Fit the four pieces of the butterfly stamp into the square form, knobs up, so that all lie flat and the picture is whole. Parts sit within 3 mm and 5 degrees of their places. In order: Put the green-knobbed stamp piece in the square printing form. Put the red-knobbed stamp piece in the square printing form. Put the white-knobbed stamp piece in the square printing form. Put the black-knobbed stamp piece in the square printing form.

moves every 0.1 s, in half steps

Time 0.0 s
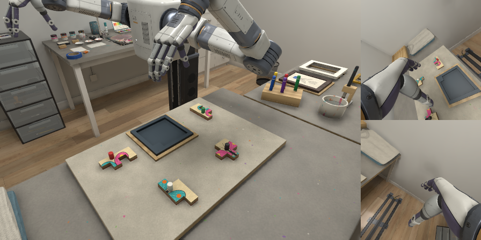C534 R381537443500600500425500434096t515488623i521606624m504606625r487607622l472604602e363520527 L494553393500600500575500566096t515512623i521394624m504394625r487393622l472396602e569560431

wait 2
R500496500
R500492500e500492500 Le502496504
R500486500e500486500 L500502500e504494508
R500484500e500482500 Le506492510
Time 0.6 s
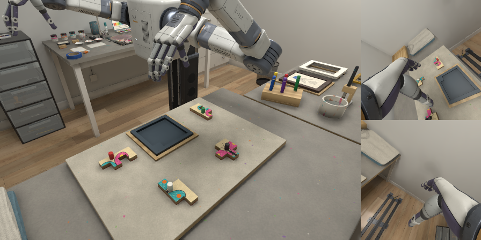C534 R381535443500600500425500434096t515488623i521606624m504606625r487607622l472604602e363519527 L494553393500600500575500566096t515512623i521394624m504394625r487393622l472396602e569559431

R500480500e500480500 Le506492510
R500476500e500476500 Le506488512
R500472500e500472500 Le508486514
R500470500e500470500 Le508484516
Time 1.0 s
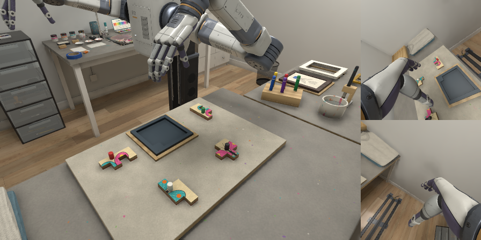C534 R381530443500600500425500434096t515488623i521606624m504606625r487607622l472604602e363514527 L494553393500600500575500566096t515512623i521394624m504394625r487393622l472396602e570557434

R500466500e500466500 Le510482518
R500462500e500462500 Le510480520
R500462500e500460500 Le510478520
R500460500e500458500 Le510478520
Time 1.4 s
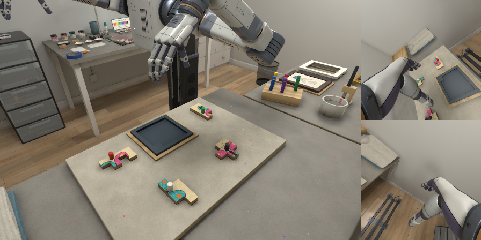C534 R381523443500600500425500434096t515488623i521606624m504606625r487607622l472604602e363507527 L494553393500600500575500566096t515512623i521394624m504394625r487393622l472396602e572553437

R500456500e500458500 Le510478520
R500454500e500456500 Le508476520
R500454500e500454500 Le508474522
R500452500e500452500 Le509470524
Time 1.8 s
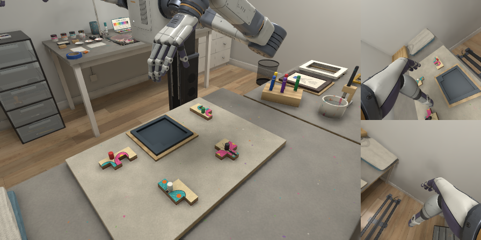C534 R381513443500600500425500434096t515488623i521606624m504606625r487607622l472604602e363498527 L494553393500600500575500566096t515512623i521394624m504394625r487393622l472396602e574548442

R500450500e500452500 Le509468524
R500452500e500454500 Le508468522
R500452500e500452500 Le508468522
R500454500e500454500 Le508468522
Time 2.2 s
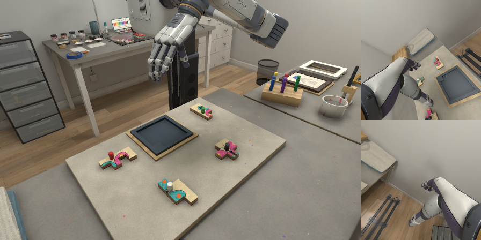C534 R381505443500600500425500434096t515488623i521606624m504606625r487607622l472604602e363488527 L494553393500600500575500566096t515512623i521394624m504394625r487393622l472396602e576541446

R500452500e500454500 Le506466520
R500454500e500454500 Le506466520
R500456500e500454500 Le506464518
R500460500e500458500 Le506464516
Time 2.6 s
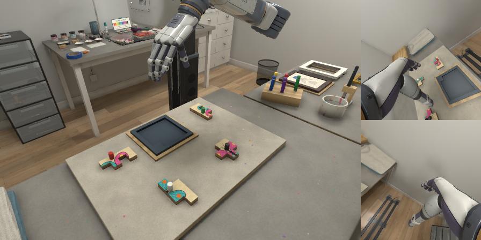C534 R381495443500600500425500434096t515488623i521606624m504606625r487607622l472604602e363478527 L494553393500600500575500566096t515512623i521394624m504394625r487393622l472396602e577534450

R500462500e500460500 Le504468516
R500462500e498460500 Le504466514
R500466500e498462500 Le504466514
R500470500e498468500 Le502470512
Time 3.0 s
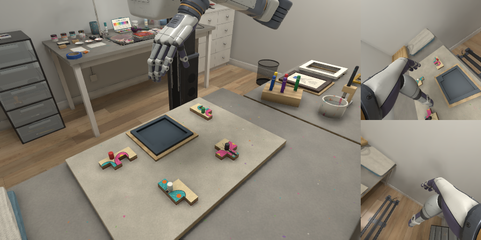C534 R381486443500600500425500434096t515488623i521606624m504606625r487607622l472604602e363470527 L494553393500600500575500566096t515512623i521394624m504394625r487393622l472396602e578527453

R500474500e498474500 L500498500e502476508
R500478500e500478500 Le502480506
R500482500e500480500 Le500484504
R500484500e500484500
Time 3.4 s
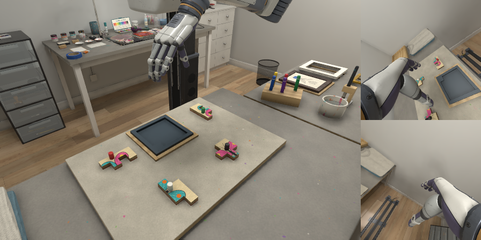C534 R381482443500600500425500434096t515488623i521606624m504606625r487607622l472604602e363465527 L494553393500600500575500566096t515512623i521394624m504394625r487393622l472396602e578523454

R500488500e500488500
R500492500
hold
hold
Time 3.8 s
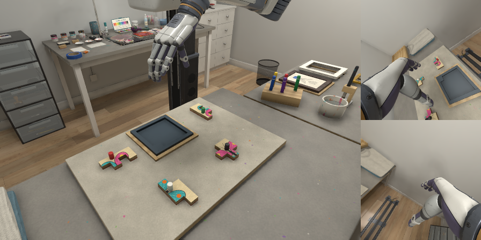C534 R381480443500600500425500434096t515488623i521606624m504606625r487607622l472604602e363464527 L494553393500600500575500566096t515512623i521394624m504394625r487393622l472396602e578522455

hold
hold
Li501500500r500513502l500503502
Li502500500m501500500r501546492l502524507
Li502500500m502500500r502560468l506556494
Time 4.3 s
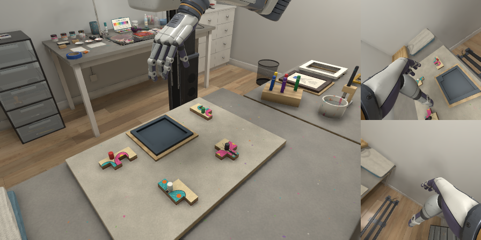C534 R381480443500600500425500434096t515488623i521606624m504606625r487607622l472604602e363464527 L494553393500600500575500566096t515512623i522395624m504394625r488414623l472404606e578522455

Lr502547450l507560465
Lr502519457l504535454
Lr501504477l501507468
Ll500499487
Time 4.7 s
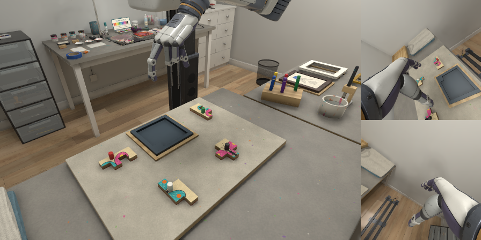C534 R381480443500600500425500434096t515488623i521606624m504606625r487607622l472604602e363464527 L494553393500600500575500566096t515512623i523394624m506394625r490460568l478461563e578522455

Lt500498501i500503501m500502500r500500497l501499495
L504504504500496500500t500488501i500515501m500512500
L508510510500492500500t500489501e500520520
L516526522500484500500t500487500i501511500m500512500e495544542
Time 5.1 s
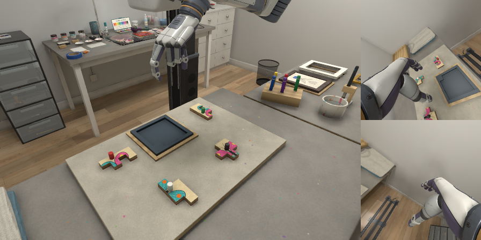C534 R381480443500600500425500434096t515488623i521606624m504606625r487607622l472604602e363464527 L495555394500600500573500569079t515501624i523409626m506405625r490460566l479461560e578523457

L523540534500476500500t500488500i501510500m500512500e497548562
L531554549500472500500t500487500i500511500m500512500e496552588
L539564559500470500500t500486500i500511500m500512500e486564616
L543572565500470500500t500488500i500512500m500512500e479560632
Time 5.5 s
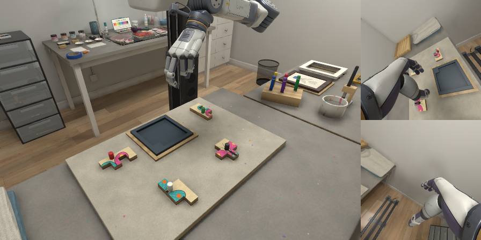C534 R381480443500600500425500434096t515488623i521606624m504606625r487607622l472604602e363464527 L502566404500600500558500582049t515485624i524422626m506420625r490460566l479461560e577534474

L545574567500468500500t500490500i500512500m500512500
L545574567500470500500t500491500i500506500m500511500
L545574565500470500500t500498500i500505500m500505500
L545574565500470498500t500497500m500503500e467500625
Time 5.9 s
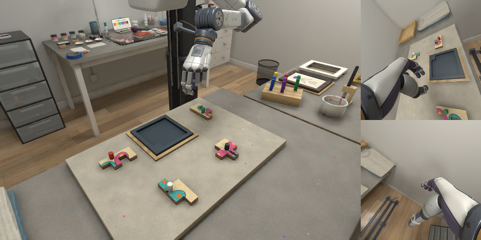C534 R381480443500600500425500434096t515488623i521606624m504606625r487607622l472604602e363464527 L510580416499600500541500591030t515476624i524431626m506432625r490460566l479461560e572541502

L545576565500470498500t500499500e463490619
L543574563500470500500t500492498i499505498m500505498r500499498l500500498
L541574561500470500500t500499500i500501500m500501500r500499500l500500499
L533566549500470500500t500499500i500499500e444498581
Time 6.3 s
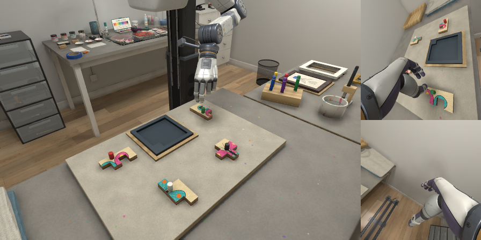C534 R381480443500600500425500434096t515488623i521606624m504606625r487607622l472604602e363464527 L519597430500600500518500598023t515473624i524435625m506434625r490459566l479461559e562539526

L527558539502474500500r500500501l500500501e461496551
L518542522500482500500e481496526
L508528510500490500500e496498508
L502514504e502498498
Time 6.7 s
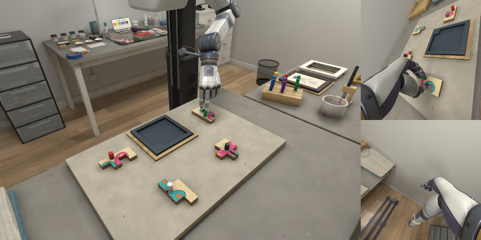C534 R381480443500600500425500434096t515488623i521606624m504606625r487607622l472604602e363464527 L522605435500600500507500600025t515473624i524434625m506434625r490459566l479461560e557539533

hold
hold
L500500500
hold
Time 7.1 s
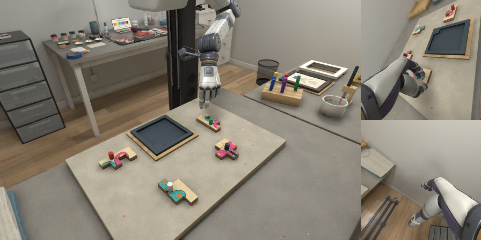C534 R381480443500600500425500434096t515488623i521606624m504606625r487607622l472604602e363464527 L523605435500600500507500600025t515473624i524434625m506434625r490459566l479461560e557538533

hold
hold
L502494488500494500500e510502486
L507488476500488500500e517508472
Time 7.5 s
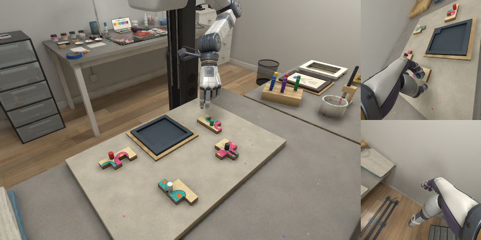C534 R381480443500600500425500434096t515488623i521606624m504606625r487607622l472604602e363464527 L523604434500600500505500600025t515473624i524434625m506434625r490459566l479461560e558538532

L511488452500480500500e505532460
L517494436500472500500e485554452
L517502434500470500500
L515508444500474500500
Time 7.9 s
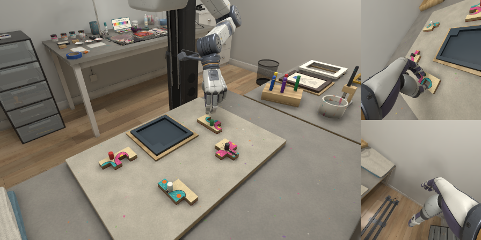C534 R381480443500600500425500434096t515488623i521606624m504606625r487607622l472604602e363464527 L526603422499600500486500599025t515473624i524434625m506434625r490459566l479461560e557547523

L509510464500484498500e485530468
L504508482500492498500e500510480
Le506500490
hold
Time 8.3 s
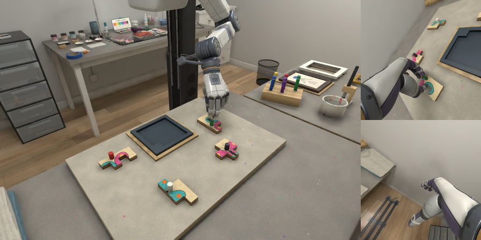C534 R381480443500600500425500434096t515488623i521606624m504606625r487607622l472604602e363464527 L527605418500600500480500598025t515473624i524434625m506434625r490459566l479461560e555551518

hold
hold
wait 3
L502494500500494500500e502500498
L502488498500488500500e502502494
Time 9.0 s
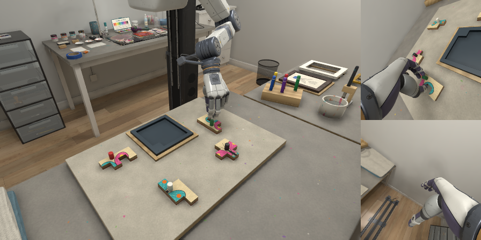C534 R381480443500600500425500434096t515488623i521606624m504606625r487607622l472604602e363464527 L527605418500600500480500598025t515473624i524434625m506434625r490459566l479461560e556551518

L500490494500478500500e498508486
L500494490500470500500e494514480
L502498488500466500500e493518474
L504500486500466500500e495520470
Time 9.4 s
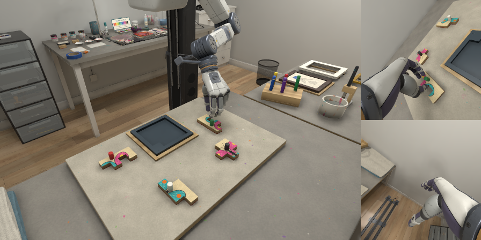C534 R381480443500600500425500434096t515488623i521606624m504606625r487607622l472604602e363464527 L527603416500600500461500592025t515473624i524434625m506434625r490459566l479461560e555553514

L504502488500466500500e497518466
L502500488500466500500e497516464
L502504490500468500500e499512464
L502508492500472500500e503508466
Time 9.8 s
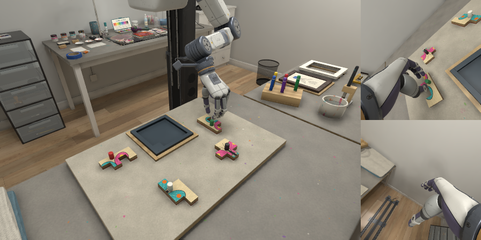C534 R381480443500600500425500434096t515488623i521606624m504606625r487607622l472604602e363464527 L528603414500600500441500581025t515473624i524434625m506434625r490459566l479461560e554556508

L502510494500482500500e509502474
L500508498500492500500e512496482
L500506500
hold
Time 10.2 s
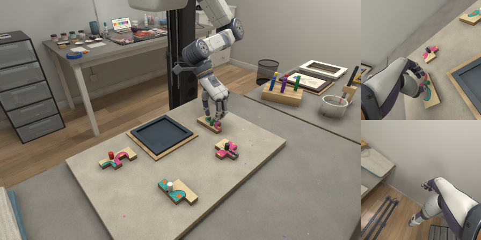C534 R381480443500600500425500434096t515488623i521606624m504606625r487607622l472604602e363464527 L528605413500600500434500575025t515473624i524434625m506434625r490459566l479461560e556556504

hold
hold
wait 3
L500508500
L500518502t500496500i500505500m500505500
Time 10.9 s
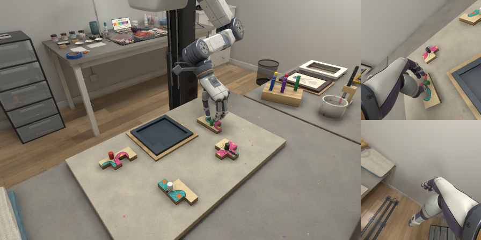C534 R381480443500600500425500434096t515488623i521606624m504606625r487607622l472604602e363464527 L528605413500600500434500575025t515473624i524434625m506434625r490459566l479461560e556556504

L500526502e502498496
L500526500t500496500i500505500m500505500e510496492
L500522500t500497500i500505500m501505500e508496492
L500516500t500497500i500505500m501505500
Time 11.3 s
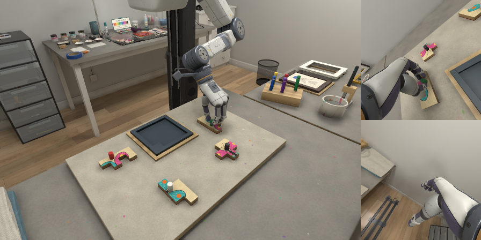C534 R381480443500600500425500434096t515488623i521606624m504606625r487607622l472604602e363464527 L528611413500600500434500575014t515468624i524440625m506440626r490459566l479461560e557556503

Lt500497500i500505500m500506500
Lt500499500i500505500m500506500
Lt500498499i500501499m500501499
L500502500t500492498i499502499m500502498r500500498l500500498
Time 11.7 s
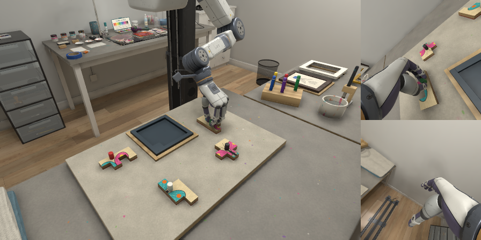C534 R381480443500600500425500434096t515488623i521606624m504606625r487607622l472604602e363464527 L528611414500600500434500575009t515468624i524444626m507444626r490459566l479461560e557556503

Lt501486496i499504498m499504497r500500497
Lm499505497r500500497l501500497
Lt501488496i499506498m499506497r500500497
L500496500i498507498r500500497l501499498
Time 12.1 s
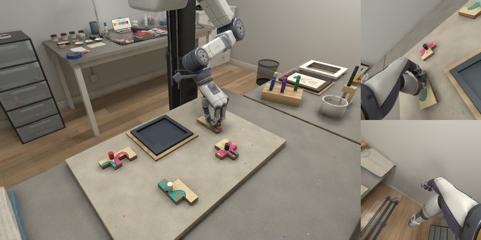C534 R381480443500600500425500434096t515488623i521606624m504606625r487607622l472604602e363464527 L528612414500600500434500575007t515465624i524444625m506444625r490459563l479461557e557556503

L500488500r500500497l501499498
L492474498r500500497l500500498
L480458494l500500498
L460454487r500499497l500500498
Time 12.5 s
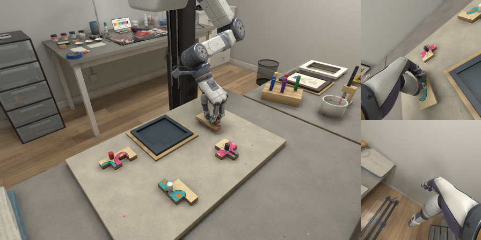C534 R381480443500600500425500434096t515488623i521606624m504606625r487607622l472604602e363464527 L526607413500600500434500575007t515465624i523444626m506444625r490460559l479460554e556556502

L442462481
L425478474l500499498e459536441
L411490468502498500500r499499498e445540433
L403498466e433542431
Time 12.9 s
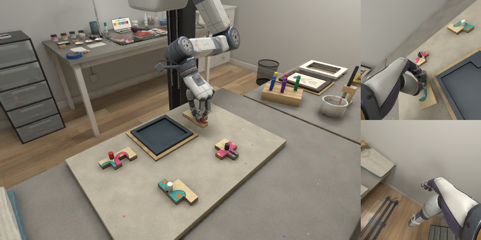C534 R381480443500600500425500434096t515488623i521606624m504606625r487607622l472604602e363464527 L512601408500600500434500575007t515465624i523444626m506444625r490458557l478459552e548563492

L403500468e427538434
L401500468e425534438
L403498468e421526442
L405500470e423520446
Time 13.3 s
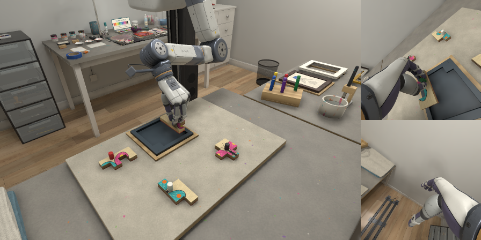C534 R381480443500600500425500434096t515488623i521606624m504606625r487607622l472604602e363464527 L492601402500600500433500575007t515465624i523444626m506444625r490458556l478459551e533570479

L411502472
L423508474
L440514481500498500500
L460516487
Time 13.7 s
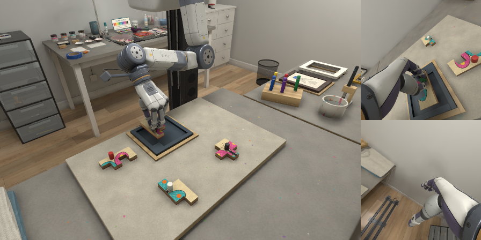C534 R381480443500600500425500434096t515488623i521606624m504606625r487607622l472604602e363464527 L476603397500600501433500574007t515465624i523444626m506444625r490458556l478459551e519572471

L480512494
L492506498
hold
hold
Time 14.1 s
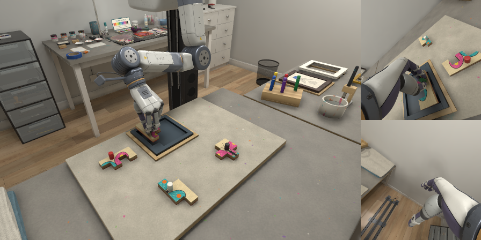C534 R381480443500600500425500434096t515488623i521606624m504606625r487607622l472604602e363464527 L473605396500600500433500574007t515465624i523444626m506444625r490458556l478459551e516573470

hold
hold
Lt500489497i499507497m500505498r500499500l500499499
hold
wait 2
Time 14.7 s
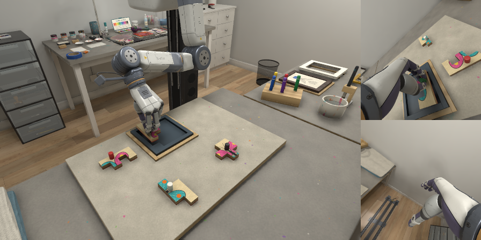C534 R381480443500600500425500434096t515488623i521606624m504606625r487607622l472604602e363464527 L473605396500600500433500574007t514466624i524445625m506444625r490457556l478458551e516573470

hold
L500502500
L502504500498496502500
L502506500
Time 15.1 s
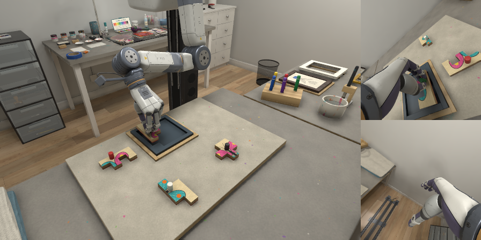C534 R381480443500600500425500434096t515488623i521606624m504606625r487607622l472604602e363464527 L473605396499600500432500573007t514466624i524445625m506444625r490457556l478458550e516573471

L500506500
L500506498
L500508498
L500510500
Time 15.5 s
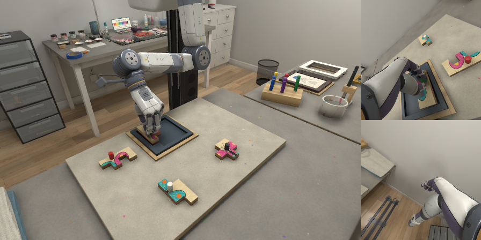C534 R381480443500600500425500434096t515488623i521606624m504606625r487607622l472604602e363464527 L473607396499600499432500573007t514466624i524445625m506444625r490457556l478458550e516573471

L500512500
L498512500
L496510498
L496510498500498500500
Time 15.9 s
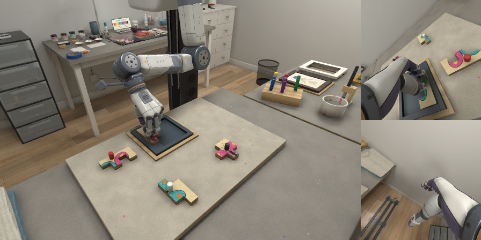C534 R381480443500600500425500434096t515488623i521606624m504606625r487607622l472604602e363464527 L473609396499600499431500573007t514466624i524445625m506444625r490457556l478458550e516573472

L500510498
L500510498t502487496
L500500500
hold
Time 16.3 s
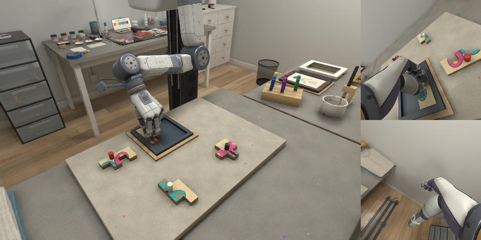C534 R381480443500600500425500434096t515488623i521606624m504606625r487607622l472604602e363464527 L473609396499600499431500572006t515466624i524445625m506444625r490457556l478458550e515573472

hold
hold
L500498500
hold
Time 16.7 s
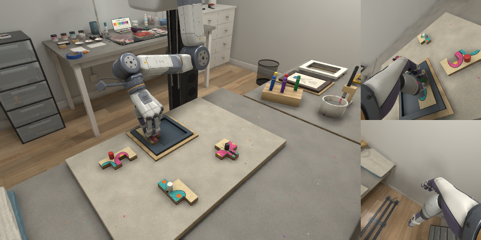C534 R381480443500600500425500434096t515488623i521606624m504606625r487607622l472604602e363464527 L473609396499600499431500572006t515466624i524445625m506444625r490457556l478458550e515573472

L502500498
L504502500502500504500
L504504502502500506500
L500506500
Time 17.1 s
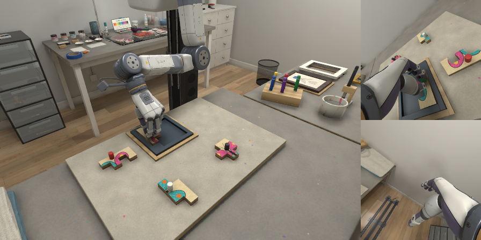C534 R381480443500600500425500434096t515488623i521606624m504606625r487607622l472604602e363464527 L473610396497600500431498572006t515466624i524445625m506444625r490457556l478458550e516573472

L498506498500500502500
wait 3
Lt501490497i498505498m500504499
Lt500496499i499502499m500502499
L500498500t500501500i500499500m500499500
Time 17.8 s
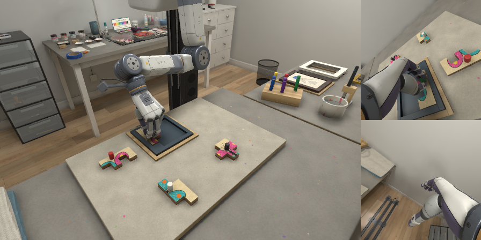C534 R381480443500600500425500434096t515488623i521606624m504606625r487607622l472604602e363464527 L473610395496600500431497572007t515466624i524444625m506444625r490457556l478458550e516573472

L500496500t500503500i501497500m500497500
L500488500t500505500i500496500m500495500
L500480500t500508500i500490500m500490500r500501504l500501501
L498470498t500504500i500492500l501502505
